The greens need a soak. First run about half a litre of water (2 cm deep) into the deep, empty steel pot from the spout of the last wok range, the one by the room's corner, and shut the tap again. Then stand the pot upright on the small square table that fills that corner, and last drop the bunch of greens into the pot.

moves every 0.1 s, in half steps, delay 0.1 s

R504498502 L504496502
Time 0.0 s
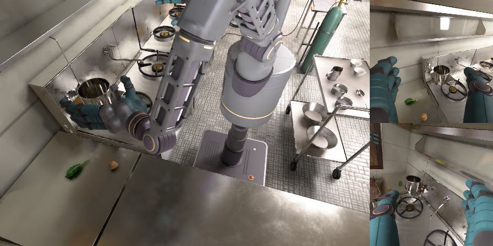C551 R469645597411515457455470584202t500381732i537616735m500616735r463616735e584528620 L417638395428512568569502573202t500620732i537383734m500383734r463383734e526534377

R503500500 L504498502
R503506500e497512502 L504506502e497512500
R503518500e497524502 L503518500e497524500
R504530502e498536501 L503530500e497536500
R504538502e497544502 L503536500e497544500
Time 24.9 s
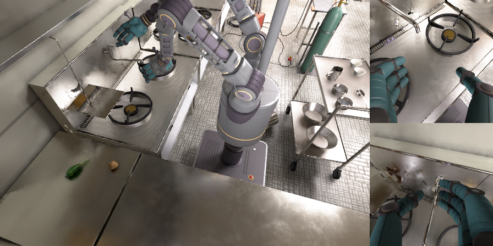C551 R379700604416554493492500600047t500461732i537536735m500536735r463536735e545591604 L440748574468579552585500553157t500594732i537409734m500409735r463409734e491591463

hold
hold
hold
hold
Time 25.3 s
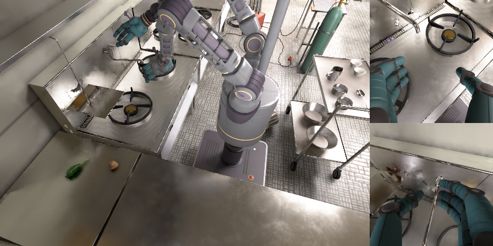C551 R379700604416554493492500600047t500461732i537536735m500536735r463536735e545591604 L440748574468579552585500553157t500594732i537409734m500409735r463409734e491591463

hold
hold
hold
hold
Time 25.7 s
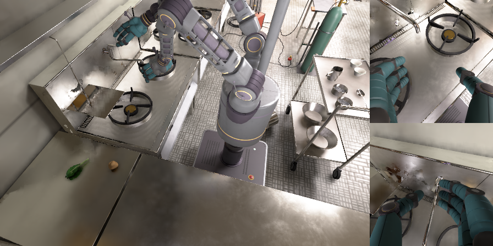C551 R379700604416554493492500600047t500461732i537536735m500536735r463536735e545591604 L440748574468579552585500553157t500594732i537409734m500409735r463409734e491591463

hold
hold
hold
hold
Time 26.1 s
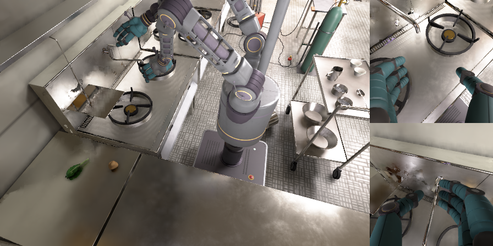C551 R379700604416554493492500600047t500461732i537536735m500536735r463536735e545591604 L440748574468579552585500553157t500594732i537409734m500409735r463409734e491591463

hold
hold
hold
hold
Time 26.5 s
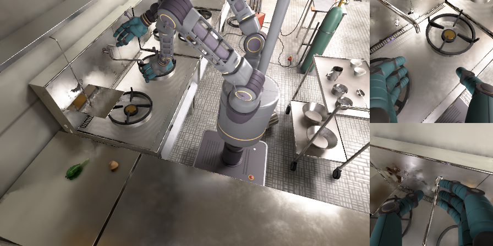C551 R379700604416554493492500600047t500461732i537536735m500536735r463536735e545591604 L440748574468579552585500553157t500594732i537409734m500409735r463409734e491591463

hold
hold
hold
hold
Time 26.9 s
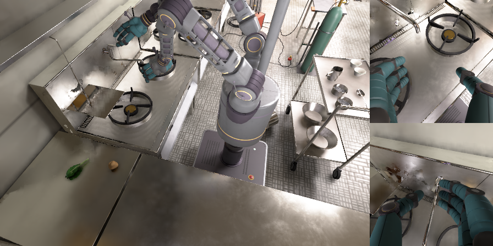C551 R379700604416554493492500600047t500461732i537536735m500536735r463536735e545591604 L440748574468579552585500553157t500594732i537409734m500409735r463409734e491591463

hold
hold
hold
hold
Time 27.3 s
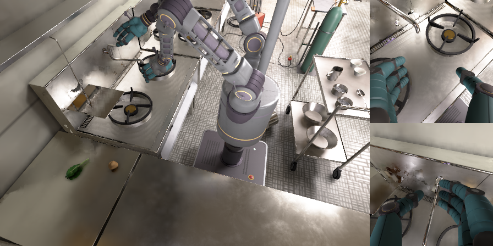C551 R379700604416554493492500600047t500461732i537536735m500536735r463536735e545591604 L440748574468579552585500553157t500594732i537409734m500409735r463409734e491591463

hold
hold
hold
hold
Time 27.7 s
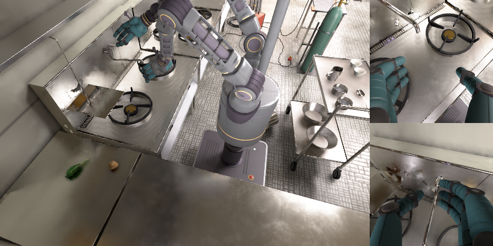C551 R379700604416554493492500600047t500461732i537536735m500536735r463536735e545591604 L440748574468579552585500553157t500594732i537409734m500409735r463409734e491591463

hold
hold
hold
hold
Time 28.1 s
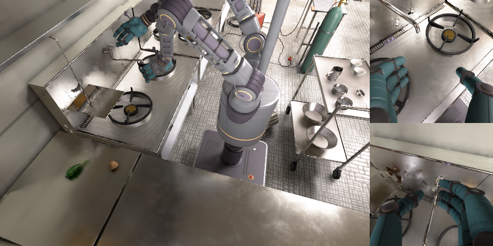C551 R379700604416554493492500600047t500461732i537536735m500536735r463536735e545591604 L440748574468579552585500553157t500594732i537409734m500409735r463409734e491591463

hold
hold
hold
hold
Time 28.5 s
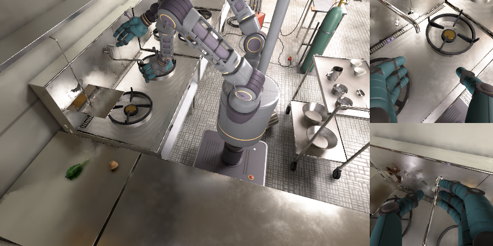C551 R379700604416554493492500600047t500461732i537536735m500536735r463536735e545591604 L440748574468579552585500553157t500594732i537409734m500409735r463409734e491591463

hold
hold
hold
hold
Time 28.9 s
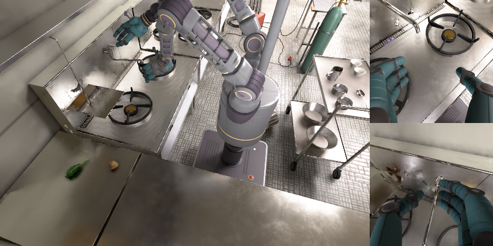C551 R379700604416554493492500600047t500461732i537536735m500536735r463536735e545591604 L440748574468579552585500553157t500594732i537409734m500409735r463409734e491591463

hold
hold
hold
hold
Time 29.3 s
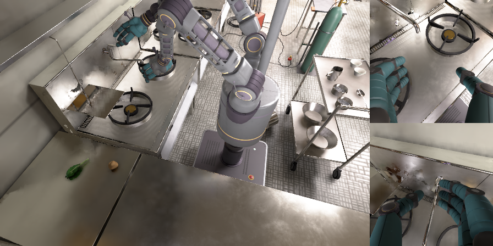C551 R379700604416554493492500600047t500461732i537536735m500536735r463536735e545591604 L440748574468579552585500553157t500594732i537409734m500409735r463409734e491591463

hold
hold
hold
hold
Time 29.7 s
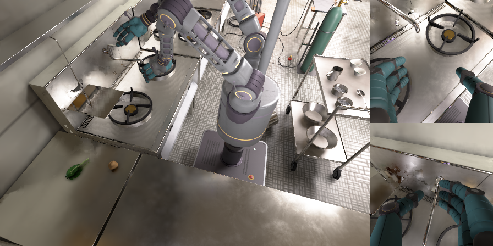C551 R379700604416554493492500600047t500461732i537536735m500536735r463536735e545591604 L440748574468579552585500553157t500594732i537409734m500409735r463409734e491591463

hold
hold
hold
hold
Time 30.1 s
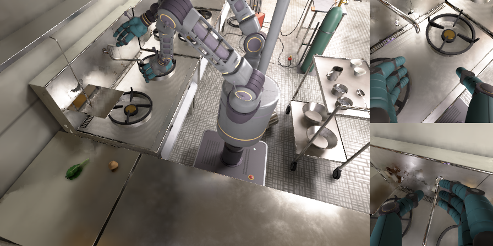C551 R379700604416554493492500600047t500461732i537536735m500536735r463536735e545591604 L440748574468579552585500553157t500594732i537409734m500409735r463409734e491591463

hold
hold
hold
hold
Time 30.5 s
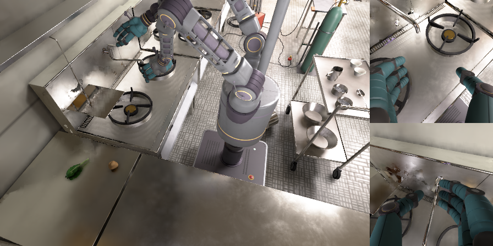C551 R379700604416554493492500600047t500461732i537536735m500536735r463536735e545591604 L440748574468579552585500553157t500594732i537409734m500409735r463409734e491591463

hold
hold
hold
hold
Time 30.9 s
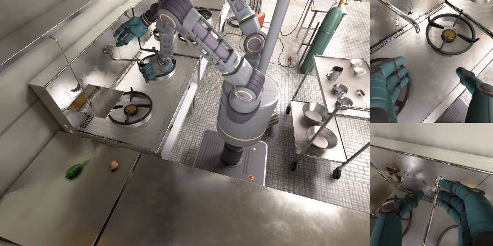C551 R379700604416554493492500600047t500461732i537536735m500536735r463536735e545591604 L440748574468579552585500553157t500594732i537409734m500409735r463409734e491591463

hold
hold
hold
hold
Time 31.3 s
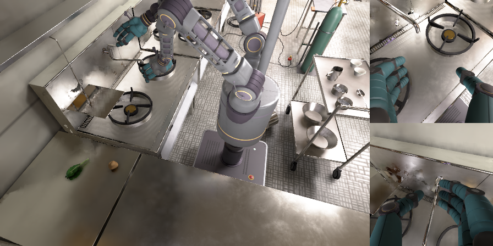C551 R379700604416554493492500600047t500461732i537536735m500536735r463536735e545591604 L440748574468579552585500553157t500594732i537409734m500409735r463409734e491591463

hold
hold
hold
hold
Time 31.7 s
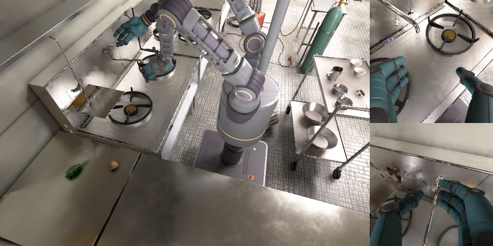C551 R379700604416554493492500600047t500461732i537536735m500536735r463536735e545591604 L440748574468579552585500553157t500594732i537409734m500409735r463409734e491591463

hold
hold
hold
hold
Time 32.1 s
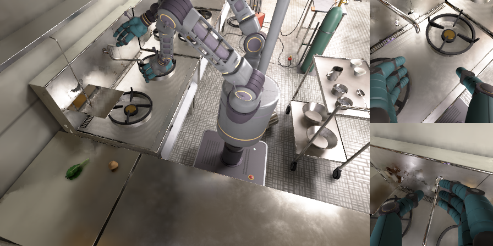C551 R379700604416554493492500600047t500461732i537536735m500536735r463536735e545591604 L440748574468579552585500553157t500594732i537409734m500409735r463409734e491591463

hold
hold
hold
hold
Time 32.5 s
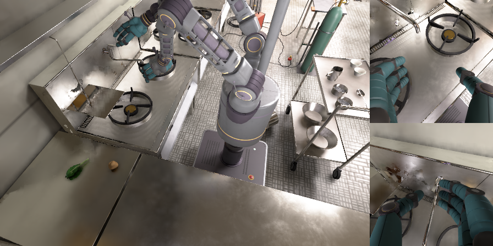C551 R379700604416554493492500600047t500461732i537536735m500536735r463536735e545591604 L440748574468579552585500553157t500594732i537409734m500409735r463409734e491591463

hold
hold
hold
hold
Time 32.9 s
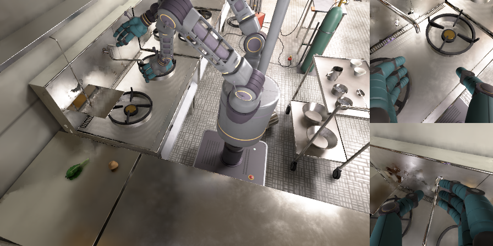C551 R379700604416554493492500600047t500461732i537536735m500536735r463536735e545591604 L440748574468579552585500553157t500594732i537409734m500409735r463409734e491591463

hold
hold
hold
hold
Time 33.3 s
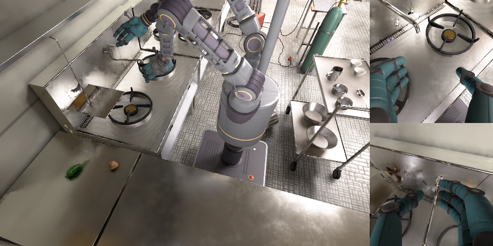C551 R379700604416554493492500600047t500461732i537536735m500536735r463536735e545591604 L440748574468579552585500553157t500594732i537409734m500409735r463409734e491591463

hold
hold
hold
hold
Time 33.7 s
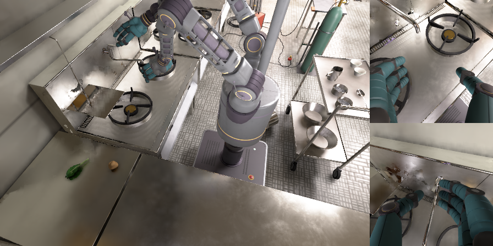C551 R379700604416554493492500600047t500461732i537536735m500536735r463536735e545591604 L440748574468579552585500553157t500594732i537409734m500409735r463409734e491591463

hold
hold
hold
hold
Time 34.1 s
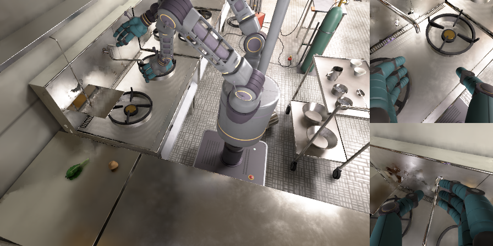C551 R379700604416554493492500600047t500461732i537536735m500536735r463536735e545591604 L440748574468579552585500553157t500594732i537409734m500409735r463409734e491591463

hold
hold
hold
hold
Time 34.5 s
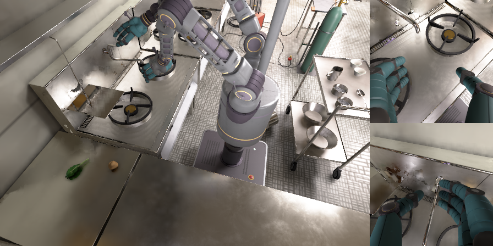C551 R379700604416554493492500600047t500461732i537536735m500536735r463536735e545591604 L440748574468579552585500553157t500594732i537409734m500409735r463409734e491591463

hold
hold
hold
hold
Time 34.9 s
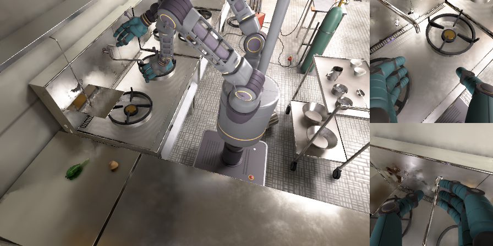C551 R379700604416554493492500600047t500461732i537536735m500536735r463536735e545591604 L440748574468579552585500553157t500594732i537409734m500409735r463409734e491591463

hold
hold
hold
hold
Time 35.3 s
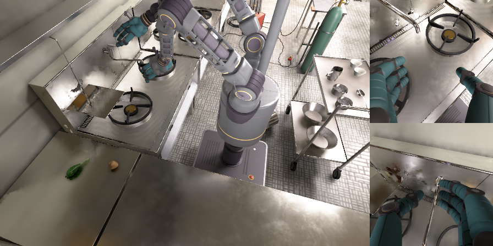C551 R379700604416554493492500600047t500461732i537536735m500536735r463536735e545591604 L440748574468579552585500553157t500594732i537409734m500409735r463409734e491591463

hold
hold
hold
hold
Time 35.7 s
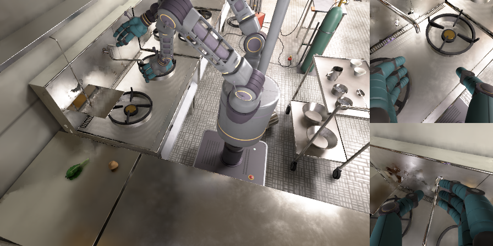C551 R379700604416554493492500600047t500461732i537536735m500536735r463536735e545591604 L440748574468579552585500553157t500594732i537409734m500409735r463409734e491591463

hold
hold
hold
hold
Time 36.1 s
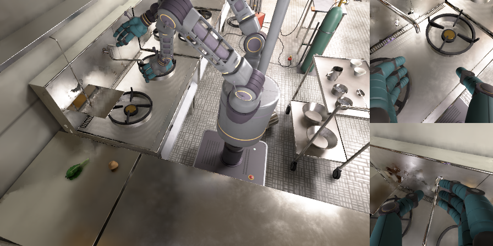C551 R379700604416554493492500600047t500461732i537536735m500536735r463536735e545591604 L440748574468579552585500553157t500594732i537409734m500409735r463409734e491591463

hold
hold
hold
hold
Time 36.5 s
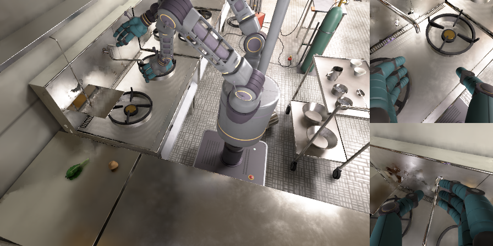C551 R379700604416554493492500600047t500461732i537536735m500536735r463536735e545591604 L440748574468579552585500553157t500594732i537409734m500409735r463409734e491591463

hold
hold
hold
hold
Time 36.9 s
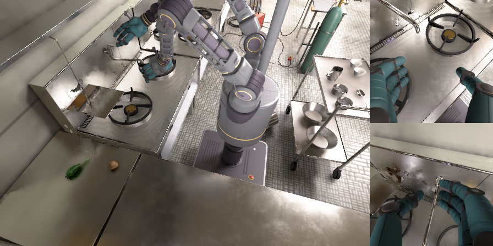C551 R379700604416554493492500600047t500461732i537536735m500536735r463536735e545591604 L440748574468579552585500553157t500594732i537409734m500409735r463409734e491591463

hold
hold
hold
hold
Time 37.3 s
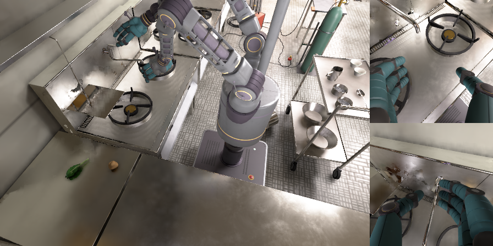C551 R379700604416554493492500600047t500461732i537536735m500536735r463536735e545591604 L440748574468579552585500553157t500594732i537409734m500409735r463409734e491591463

hold
hold
hold
hold
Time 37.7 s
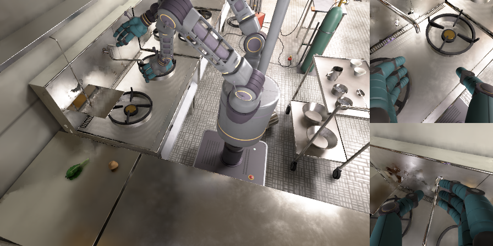C551 R379700604416554493492500600047t500461732i537536735m500536735r463536735e545591604 L440748574468579552585500553157t500594732i537409734m500409735r463409734e491591463

hold
hold
hold
hold
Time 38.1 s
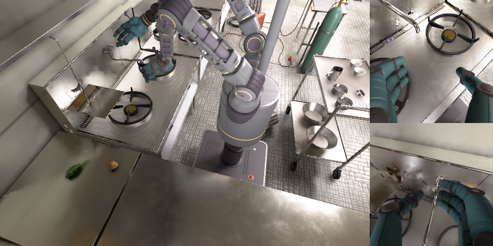C551 R379700604416554493492500600047t500461732i537536735m500536735r463536735e545591604 L440748574468579552585500553157t500594732i537409734m500409735r463409734e491591463

hold
hold
hold
hold
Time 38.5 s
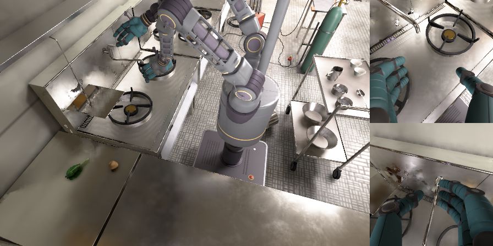C551 R379700604416554493492500600047t500461732i537536735m500536735r463536735e545591604 L440748574468579552585500553157t500594732i537409734m500409735r463409734e491591463

hold
hold
hold
hold
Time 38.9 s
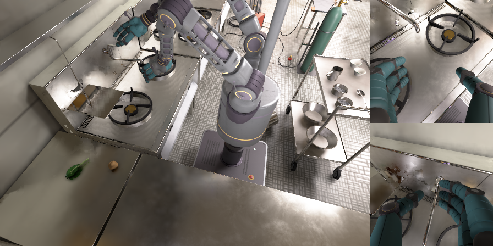C551 R379700604416554493492500600047t500461732i537536735m500536735r463536735e545591604 L440748574468579552585500553157t500594732i537409734m500409735r463409734e491591463

hold
hold
hold
hold
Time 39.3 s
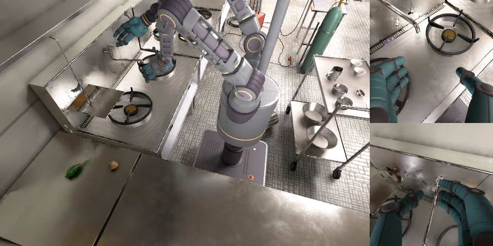C551 R379700604416554493492500600047t500461732i537536735m500536735r463536735e545591604 L440748574468579552585500553157t500594732i537409734m500409735r463409734e491591463

hold
hold
hold
hold
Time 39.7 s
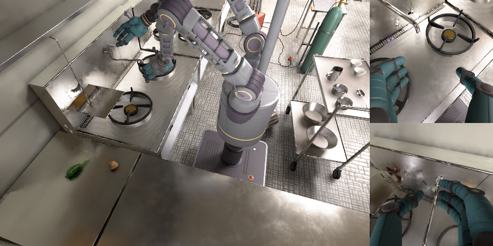C551 R379700604416554493492500600047t500461732i537536735m500536735r463536735e545591604 L440748574468579552585500553157t500594732i537409734m500409735r463409734e491591463

hold
hold
hold
hold
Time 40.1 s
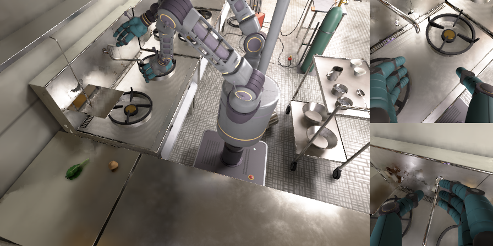C551 R379700604416554493492500600047t500461732i537536735m500536735r463536735e545591604 L440748574468579552585500553157t500594732i537409734m500409735r463409734e491591463

hold
hold
hold
hold
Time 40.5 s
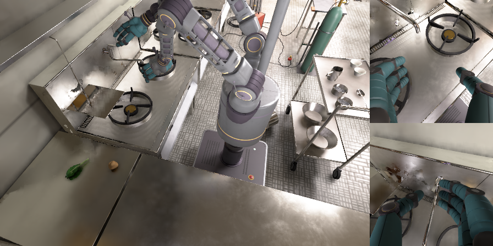C551 R379700604416554493492500600047t500461732i537536735m500536735r463536735e545591604 L440748574468579552585500553157t500594732i537409734m500409735r463409734e491591463

hold
hold
hold
hold
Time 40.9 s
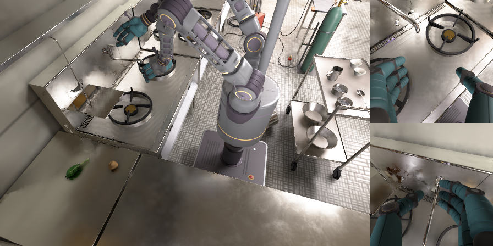C551 R379700604416554493492500600047t500461732i537536735m500536735r463536735e545591604 L440748574468579552585500553157t500594732i537409734m500409735r463409734e491591463

hold
hold
hold
hold
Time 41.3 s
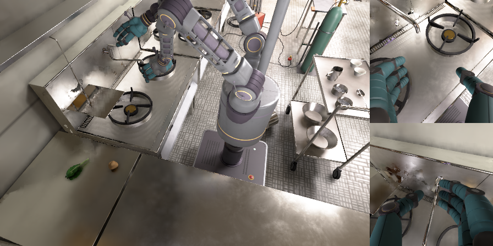C551 R379700604416554493492500600047t500461732i537536735m500536735r463536735e545591604 L440748574468579552585500553157t500594732i537409734m500409735r463409734e491591463

hold
hold
hold
hold
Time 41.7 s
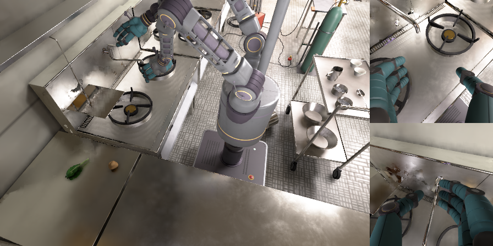C551 R379700604416554493492500600047t500461732i537536735m500536735r463536735e545591604 L440748574468579552585500553157t500594732i537409734m500409735r463409734e491591463

hold
hold
hold
hold
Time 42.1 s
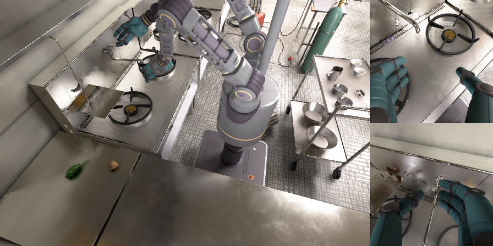C551 R379700604416554493492500600047t500461732i537536735m500536735r463536735e545591604 L440748574468579552585500553157t500594732i537409734m500409735r463409734e491591463

hold
hold
hold
hold
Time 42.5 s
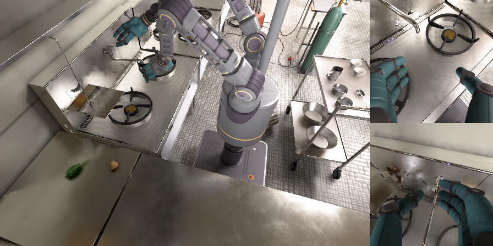C551 R379700604416554493492500600047t500461732i537536735m500536735r463536735e545591604 L440748574468579552585500553157t500594732i537409734m500409735r463409734e491591463

hold
hold
hold
R517494512500504500500t500495500i500505500m500505500r500505500 Lt500503500i500497500m500497500r500497500
